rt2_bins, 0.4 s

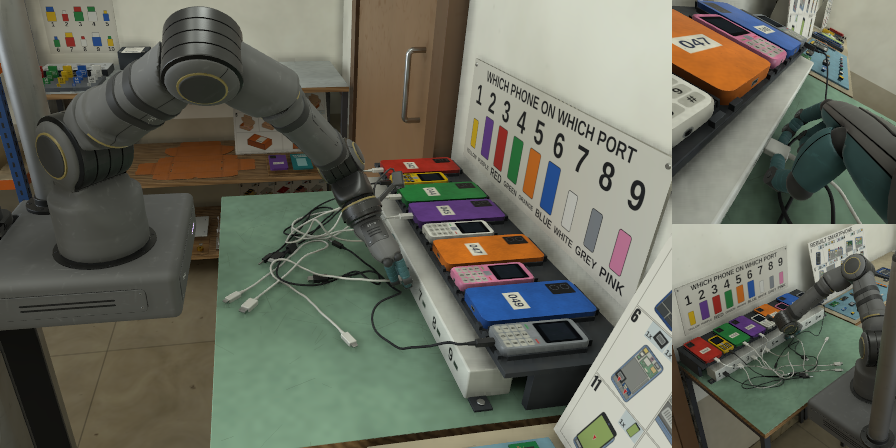R 513 -77 18, 38 -3 -92, 1 -100 3, 5, tips 15 26 91, 18 50 92, 5 38 52. Base. Camera 297 -776 502, 14 88 -46, 99 -15 1

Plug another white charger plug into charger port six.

0 129 127 128 128 128 128 245 125 122 131 128 135 132 128 128 128 128 128 128
